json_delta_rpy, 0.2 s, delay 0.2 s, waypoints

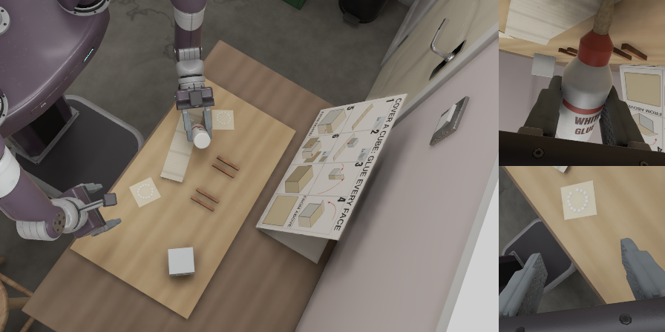R 394 -217 137, 10 46 -88, 87 -47 -15, 80. L 475 71 81, 59 -68 -44, 75 66 1, 41. Base. Camera 661 -338 1136, -3 36 -93, 86 48 16

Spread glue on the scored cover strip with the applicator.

{"right": {"position": {"x": -0.6, "y": -1.1, "z": -0.2}, "rotation": {"roll": -0.1, "pitch": 0.0, "yaw": 0.1}}, "left": {"position": {"x": 10.9, "y": -22.9, "z": 15.5}, "rotation": {"roll": -0.4, "pitch": -0.5, "yaw": 8.5}, "grip": 0.33}, "base": {"forward": 0.8, "left": -0.2, "turn_left": 0.0}}
